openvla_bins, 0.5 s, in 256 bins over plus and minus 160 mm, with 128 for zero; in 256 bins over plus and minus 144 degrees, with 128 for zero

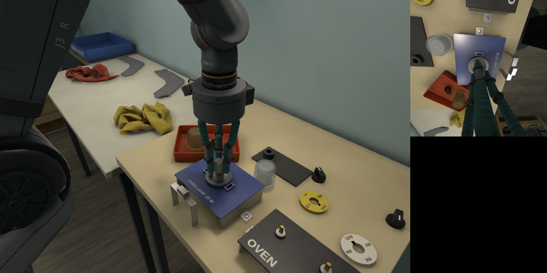R 31 64 568, 3 81 58, -6 58 -81, 24. Camera 474, -2 -82 -58

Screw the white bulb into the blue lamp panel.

128 129 128 130 173 160 37
